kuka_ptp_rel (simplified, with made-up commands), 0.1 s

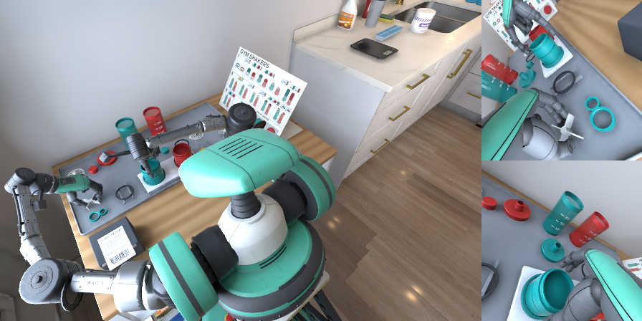R joints 127 -1 -88 81 68 -100 96, 567 114 90, 0 -1 -100, 95 -32 1, 85, tips 15 -3 125, 24 97 125, 6 97 125, -10 41 60, -22 40 54. L joints 107 57 -74 64 120 -94 -80, 606 346 28, 1 -1 -100, -1 100 -1, 33, tips 15 -23 124, 24 -71 126, 6 -71 125, -10 -40 66, -22 -39 59. Torso joints 85. Base. Camera -116 193 786, 53 -39 -75, -61 -79 -2

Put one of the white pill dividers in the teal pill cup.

R: PTP_REL {A1 -1.16, A2 3.43, A3 1.15, A4 3.24, A5 -0.40, A6 5.09, A7 -8.48}
R: GRIP(85.0)
R: SET_little({little_x -0.8, little_y 0.9, little_z -0.7})
L: PTP_REL {A1 0.00, A2 0.16, A3 0.03, A4 0.25, A5 0.03, A6 0.04, A7 0.07}
L: GRIP(33.5)
